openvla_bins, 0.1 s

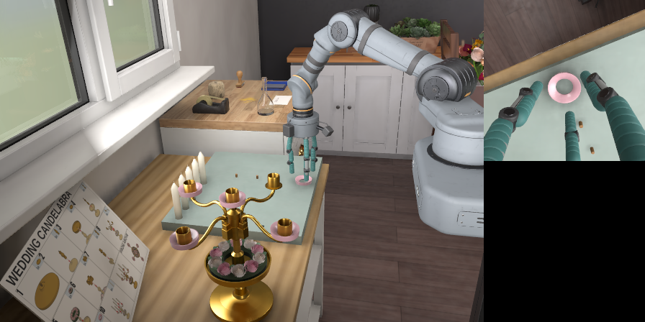R 205 34 1466, 7 90 42, 8 42 -90, 66. Camera 746, -7 -90 -43

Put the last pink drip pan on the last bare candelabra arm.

128 133 130 128 128 128 132
